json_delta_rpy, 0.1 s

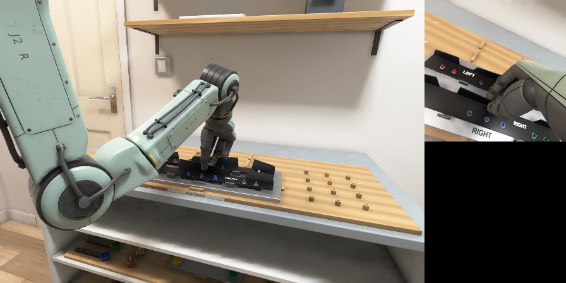R 515 17 59, -17 18 -97, 97 22 -13, 0, tips 19 45 148, 32 64 150, 10 66 149, -14 51 67. Base. Camera -8 -375 312, 78 56 -27, 59 -81 3

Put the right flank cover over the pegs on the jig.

{"arm": {"grip": 0.09, "thumb": {"thumb_x": 0.0, "thumb_y": -5.1, "thumb_z": 0.7}, "index": {"index_x": -0.3, "index_y": 6.4, "index_z": 0.5}, "middle": {"middle_x": -0.1, "middle_y": 4.2, "middle_z": 0.8}, "ring": {"ring_x": 0.0, "ring_y": -1.0, "ring_z": 4.1}}}
